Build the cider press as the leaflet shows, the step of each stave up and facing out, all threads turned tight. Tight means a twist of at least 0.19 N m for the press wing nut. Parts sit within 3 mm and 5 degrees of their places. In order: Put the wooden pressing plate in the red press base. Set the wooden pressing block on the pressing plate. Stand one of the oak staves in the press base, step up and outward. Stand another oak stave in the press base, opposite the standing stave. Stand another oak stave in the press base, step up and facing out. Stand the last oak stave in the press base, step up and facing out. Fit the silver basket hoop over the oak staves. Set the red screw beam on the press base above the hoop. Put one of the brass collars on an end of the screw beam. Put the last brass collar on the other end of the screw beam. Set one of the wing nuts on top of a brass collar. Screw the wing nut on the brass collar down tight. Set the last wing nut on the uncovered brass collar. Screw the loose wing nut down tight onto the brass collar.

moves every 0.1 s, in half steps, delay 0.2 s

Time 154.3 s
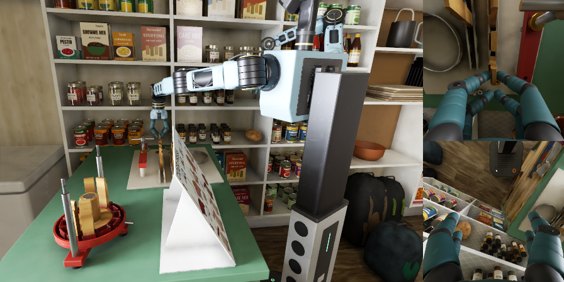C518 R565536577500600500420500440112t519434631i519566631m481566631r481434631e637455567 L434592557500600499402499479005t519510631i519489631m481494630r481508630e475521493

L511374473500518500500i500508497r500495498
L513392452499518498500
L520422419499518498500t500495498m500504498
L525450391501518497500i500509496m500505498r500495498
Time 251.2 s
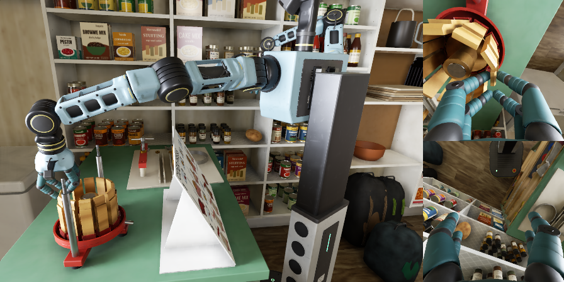C518 R565536577500600500420500440112t519434631i519566631m481566631r481434631e637456567 L400588402490597521407498464007t519512630i519488630m481491629r481506629e475513415

Lm500495501r500507501
Lt500502501i500498501m500495501r500507501
L504488499i500498501m500495501r500506501
L504472499t500502501m500496501r500504501
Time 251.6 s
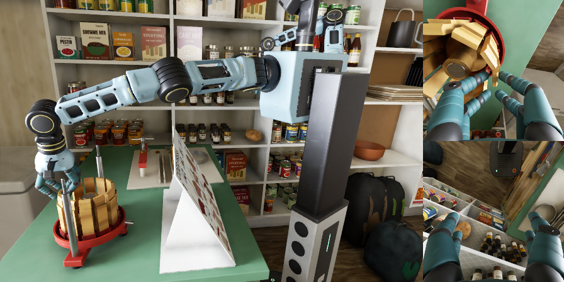C518 R565536577500600500420500440112t519434631i519566631m481566631r481434631e637456567 L400588402490597521407498464014t519515630i519485630m481487630r481512630e475513415

L507444503497512499500
L513414508493534497500i500499500
L527402518489552498500e527478465
L549410532484564498500r500501500e548480446
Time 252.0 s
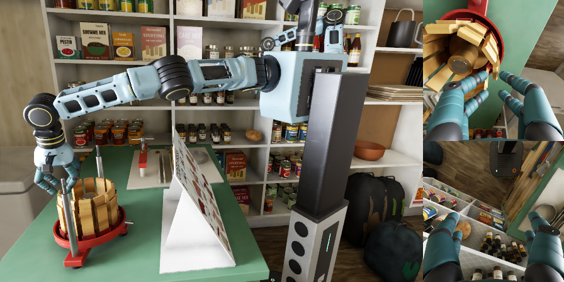C518 R565536577500600500420500440112t519434631i519566631m481566631r481434631e637456567 L400582402491597521405498468017t519517631i519483631m481483631r481517631e476512413

L570432546483570500500
L592460561479576502500
L606484570479578502500
L612498579481580504500e574478449
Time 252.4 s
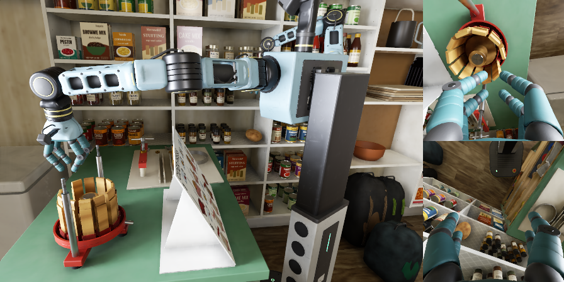C518 R565536577500600500420500440112t519434631i519566631m481566631r481434631e637457567 L407569408498599514400498503018t519517631i519483631m481483631r481517631e484508405

L610506587482582505500e565484461
L604508596483582507500e555488470
L596510602484582508500e538488481
L587510610485582510500e522490490
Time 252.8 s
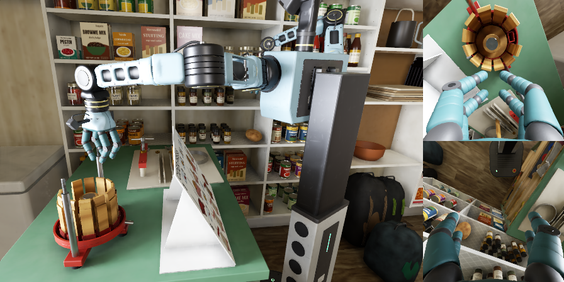C518 R565536577500600500420500440112t519434631i519566631m481566631r481434631e637456567 L424568421498600502412497548018t519517631i519483631m481483631r481518631e496504396

L574510616486582512500e503492501
L564510623489582512500e486498507
L552510627491582516500e473500514
L545508629494582516500e462508519
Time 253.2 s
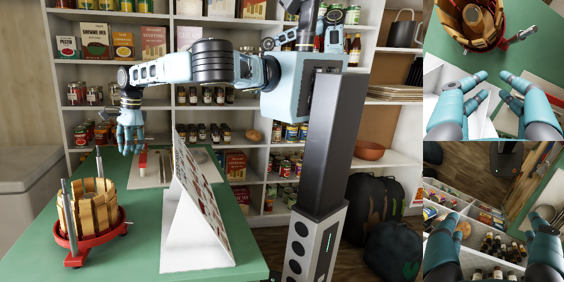C518 R565536577500600500420500440112t519434631i519566631m481566631r481434631e637456567 L437570439490599494443499582018t519517631i519483631m481483631r481518631e501502393

L540510630495582518500
L536508631498582518500
L535508629501582519500
L535508629504582519500
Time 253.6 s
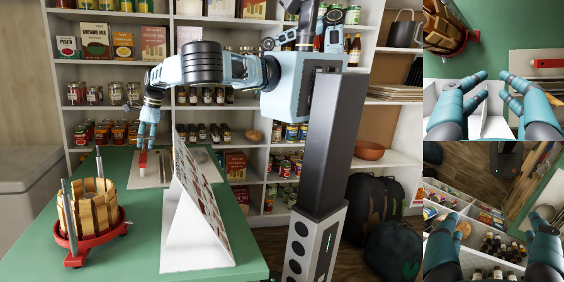C518 R565536577500600500420500440112t519434631i519566631m481566631r481434631e637456567 L444572460478597497487500599018t519517631i519483631m481483631r481518631e495503397

L535508626506580520500
L533508627508580519500
L533508627510580518500
L532510626511582517500
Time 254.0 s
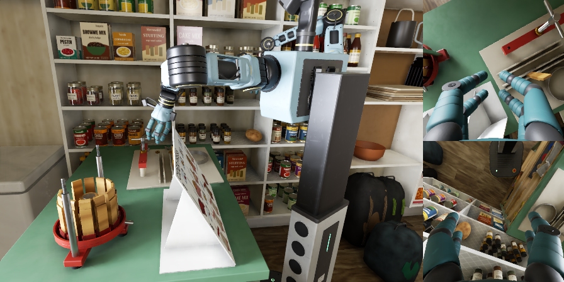C518 R565536577500600500420500440112t519434631i519566631m481566631r481434631e637456567 L448573482468594511534500594018t519517631i519483631m481483631r481518631e486505403

L531510627515582514500
L530512625516582513500
L527526615518578512500
L524546595520574511500
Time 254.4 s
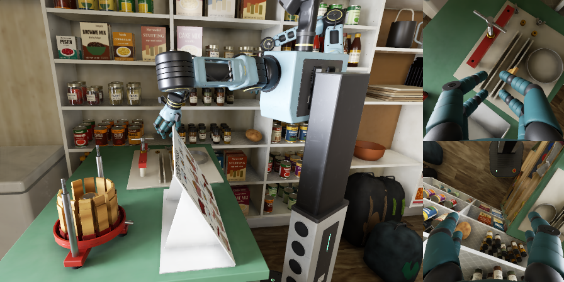C518 R565536577500600500420500440112t519434631i519566631m481566631r481434631e637456567 L453575504470590531573501569018t519517631i519483631m481483631r481518631e478508411

L516562566517564508500
L508562536513552505500
L503548515509534503500
L501530502506518501500
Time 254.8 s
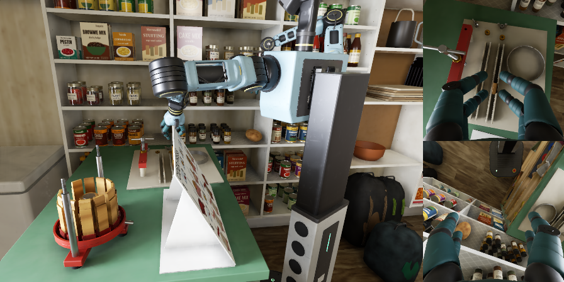C518 R565536577500600500420500440112t519434631i519566631m481566631r481434631e637456567 L457582520482585549594501534018t519517631i519483631m481483631r481518631e472512419

hold
hold
hold
hold
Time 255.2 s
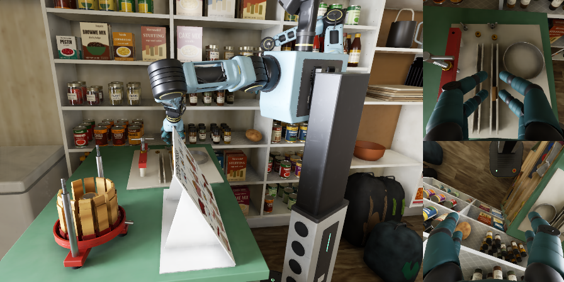C518 R565536577500600500420500440112t519434631i519566631m481566631r481434631e637456567 L457587521487583554597501523018t519517631i519483631m481483631r481518631e471514420

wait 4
L503510498
L505522497502502499500
L506532498
L506532498t500495500i500505500m500504500r500495500
